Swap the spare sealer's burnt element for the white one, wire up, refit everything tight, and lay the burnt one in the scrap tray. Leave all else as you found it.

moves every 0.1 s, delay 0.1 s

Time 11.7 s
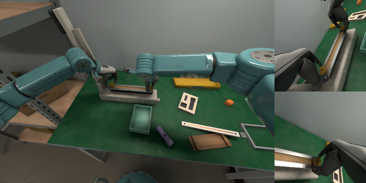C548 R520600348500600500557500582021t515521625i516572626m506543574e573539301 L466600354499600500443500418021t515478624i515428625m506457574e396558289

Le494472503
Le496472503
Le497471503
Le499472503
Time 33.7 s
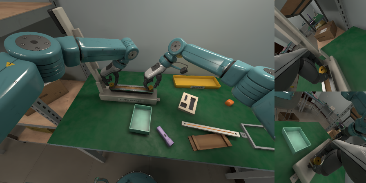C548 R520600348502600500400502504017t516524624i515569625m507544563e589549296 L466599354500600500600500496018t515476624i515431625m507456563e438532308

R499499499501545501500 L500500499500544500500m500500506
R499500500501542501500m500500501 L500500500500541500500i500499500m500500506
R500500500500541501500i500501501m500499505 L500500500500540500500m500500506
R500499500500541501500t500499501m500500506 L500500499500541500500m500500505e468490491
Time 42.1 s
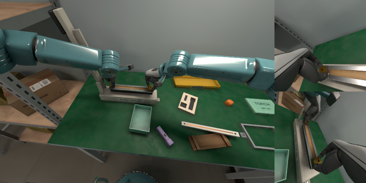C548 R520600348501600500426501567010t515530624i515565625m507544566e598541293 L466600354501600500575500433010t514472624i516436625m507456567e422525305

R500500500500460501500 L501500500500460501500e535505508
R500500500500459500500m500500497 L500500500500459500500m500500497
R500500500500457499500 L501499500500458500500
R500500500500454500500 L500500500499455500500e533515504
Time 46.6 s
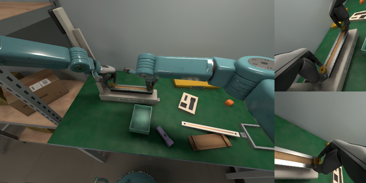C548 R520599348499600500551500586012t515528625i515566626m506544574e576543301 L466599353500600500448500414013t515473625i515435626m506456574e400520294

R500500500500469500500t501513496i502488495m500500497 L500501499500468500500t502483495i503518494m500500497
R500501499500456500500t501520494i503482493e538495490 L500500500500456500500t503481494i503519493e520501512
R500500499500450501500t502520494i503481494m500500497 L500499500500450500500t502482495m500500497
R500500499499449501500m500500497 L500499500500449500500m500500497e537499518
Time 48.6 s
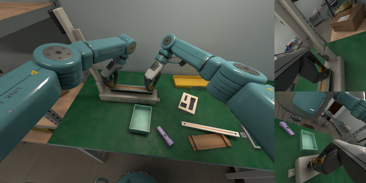C548 R520600348500600500419499441010t516529624i515564625m507544563e565548302 L466600353500600500581500559011t516471624i516436625m506455562e452540308

hold
R500500500501501499500t500510498i502490498 L500500501500501500500t501491498i501510498
R500500500501503500500t499500500i500499500 L500500501500503500500t500499500i500501500
R500501500500506500500t500499500i500501500 L500501500501506500500t500501500i500499500
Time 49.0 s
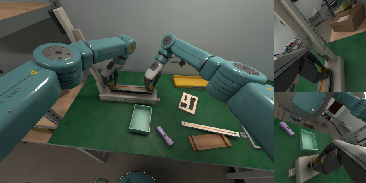C548 R520599348500600501418500443012t515528624i515565626m507544563e567548302 L466599354500600500582500557012t515472624i515435626m506455562e452539308

R500502500500511500500t500499500i500502500 L500501501501511500500t500502500i500499500e490491501
R500502500500520500500t500499500i500502500 L500501501500520500500t500502500i500499500
R501501500500531500500t500498500i500503500e542503493 L500501500499530500500t500503500i500498500
R501500500500542500500t501497500i500503500 L500500500500542500500t501504500i501497499
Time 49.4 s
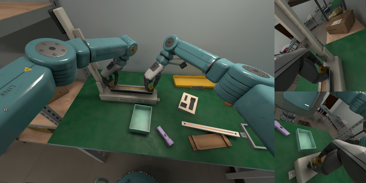C548 R520600348501600500407501462015t515526624i515567626m507544563e579550299 L466600354500600500593500538015t515474624i515433626m506455562e446535308

R500500500500550500500i500503500m500500502 L500499500500550500500t501503500e467476498
R500500500500550501500t500498500m500499506 L500500499500549500500t500501500i500498500m500501504
R500499500500546501500m500500506 L500500499499545500500t499500500m500502507
R500499500500543501500m500500506 L500500500499543499500m500501509
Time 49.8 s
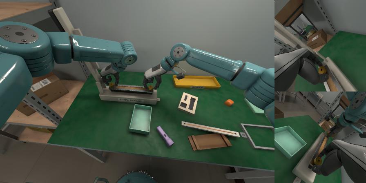C548 R520600348501600500407501537019t516523624i515570626m507543568e595547294 L466600354499600500593501463019t516477624i515429626m506456566e433527307

R499500499500542501500m500500502 L500500500500541499500e470487493
R499500499500542501500m500500502 L500500499500541500500m500500505
R500500500500544500500m500500502 L500500500500543500500m500500502
R500499501500548500500 L500500500500547499500m500500502e462494486
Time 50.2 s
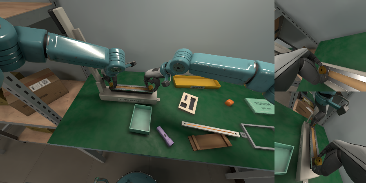C548 R520600347501600499446501584019t516523624i515571626m507543571e597543293 L466599354500600500553500415019t515477624i515429626m506457573e419522303

R499499501500552500500m500500502 L500501500499550499500
R500500501501555500500m500500502 L500500500500553500500e461497481
R500500501501551500500 L499500500500551500500
R500500501501544500500 L499500500500544499500
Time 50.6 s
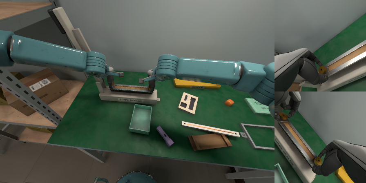C548 R520600348500600499510501600019t515523624i515571626m507543574e585546298 L466600353499600500490500401019t515477624i515429626m506457574e404521296

R500500500500539500500 L500501500499538499500e490493493
R500501500499530500500 L500500501500529500500
R500500500500515500500 L500498502501515500500
R500500499500504499500
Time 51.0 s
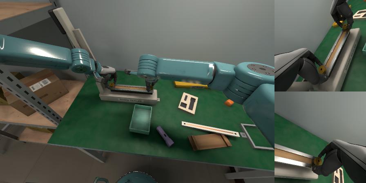C548 R520600348499600500556501583019t515523624i515571626m507543574e574548301 L466600353500600500444500417019t515477624i515429626m506457574e401519294

R500500500
hold
R500500500500500500500
Rt500505500i500493500 Lt500495500i500506500
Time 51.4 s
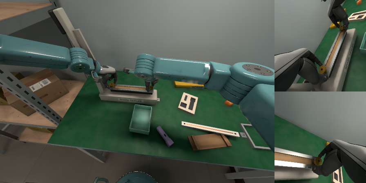C548 R520600348500600500557500582019t515523624i515571626m507543574e574548301 L466600354500600500443500418019t515477624i515429626m506457574e401519294

R500500500500499500500 L501500500500499500500
R500501501500498500500i500493500 L501500500500498500500i500506500
R500501500500496500500t499504500i500498499 L500500500500496500500t500501500i500506500
R500500499500493500500t500503499i501494498 L500500500500493500500t500497499i500504499
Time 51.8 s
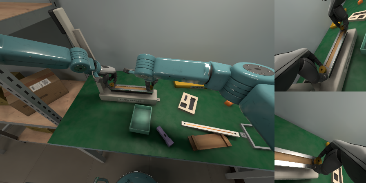C548 R520600348500600500554500584013t515527625i515566626m507543574e575548301 L466600354500600500446500416013t515474625i515435626m506457574e401519294

R500500500500487500500t500508498i501489497m500500498 L500500500500487500500t501491498i501509497m500500498
R500500500500477500500t501513496i503484495m500500497e521494496 L500500499500477500500t502485496i502513495m500500497
R500500500500463500500t501514496i503484495m500500497 L500500499500463500500t502485496i502514495m500500497
R500500500499453500500m500500497 L500500500500453500500m500500497
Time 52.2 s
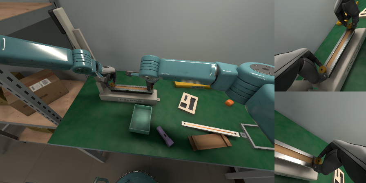C548 R520600348500600500523500597011t516528624i516564625m507543572e583546299 L466600354500600499477499403011t515472624i515436625m507457571e403521296

R500500499499450501500i502485496m500500497e538495487 L501499500500449500500i502515496m500500497e532501517
R500500499500449501500m500500497 L500499500500449500500i502514496m500500497
R500500499500449501500m500500497 L500499500501449501500m500500497e542502517
R500500500500451500500e514491493 L500500500500451501500
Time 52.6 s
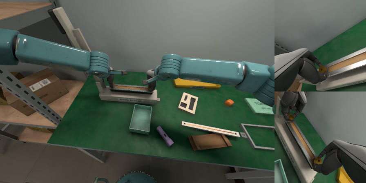C548 R520600348501600500451501587010t516529624i515565626m507544568e596544294 L466600354501600500548500413011t515472624i515436625m507456568e417522303

R500500500500455500500i502484495m500500497 L501500500500455501500m500500497
R500500500500458500500 L501500499500457500500
R500500501500459500500m500500497 L501500500500458500500m500500497
R500500501500458500500 L501500500499458500500e532512506
